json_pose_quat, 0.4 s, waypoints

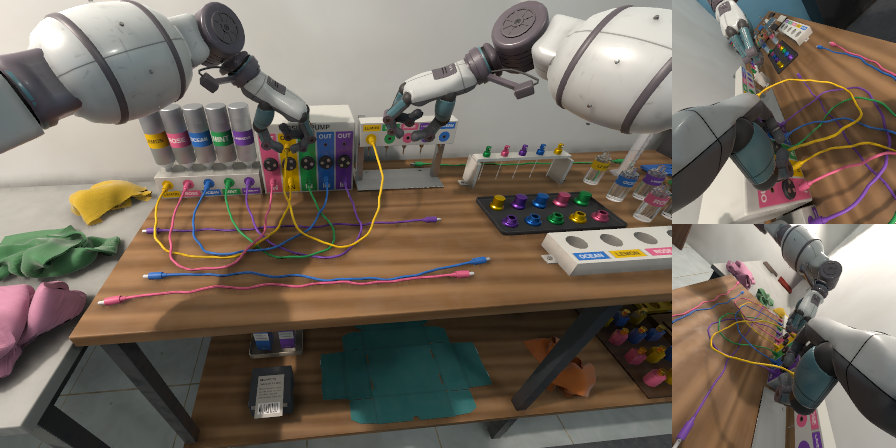R 882 -206 985, 26 22 -94, 6 97 24, 5, tips 24 40 133, 27 76 135, 9 54 93. L 922 52 945, 17 5 -98, -2 100 5, 3, tips 24 -41 133, 27 -75 135, 9 -54 93. Base. Head -5 38. Camera 263 -7 1248, 78 -6 -62, -8 -100 0
{"right": {"position": [0.882, -0.206, 0.985], "rotation": [0.126, 0.044, 0.984, 0.115], "gripper": 0.005, "thumb": [0.024, 0.040, 0.133], "index": [0.027, 0.076, 0.135], "middle": [0.009, 0.054, 0.093]}, "left": {"position": [0.922, 0.052, 0.945], "rotation": [0.087, -0.008, 0.996, 0.026], "gripper": 0.003, "thumb": [0.024, -0.041, 0.133], "index": [0.027, -0.075, 0.135], "middle": [0.009, -0.054, 0.093]}, "base": [0.000, 0.000, 0.000], "head": [-0.080, 0.666]}

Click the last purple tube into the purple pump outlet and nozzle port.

{"right": {"position": [0.880, -0.210, 0.985], "rotation": [0.125, 0.070, 0.983, 0.112], "gripper": 0.004, "thumb": [0.024, 0.041, 0.133]}, "left": {"position": [0.903, 0.064, 0.975], "rotation": [0.084, -0.010, 0.996, 0.027], "gripper": 0.004, "thumb": [0.024, -0.040, 0.133], "index": [0.027, -0.076, 0.135]}, "head": [-0.079, 0.666]}
